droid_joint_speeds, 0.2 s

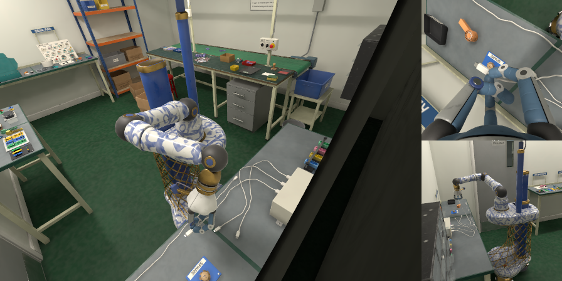R joints 81 72 90 101 82 -96 111, 461 -349 174, -1 -45 -89, 4 89 -45, 12, tips 0 28 101, 7 -1 135, -7 -1 135. Torso joints 522. Base. Camera 724 -496 759, -56 54 -63, 73 68 -7

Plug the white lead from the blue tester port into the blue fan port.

[-0.17, -0.46, 0.12, 0.26, 0.21, -0.02, 0.00, 0.91, 0.000, 0.000, 0.000, 0.000, 0.000, 0.000, 0.000, 0.000, 0.000, 0.002, 0.000, 0.000, 0.00]
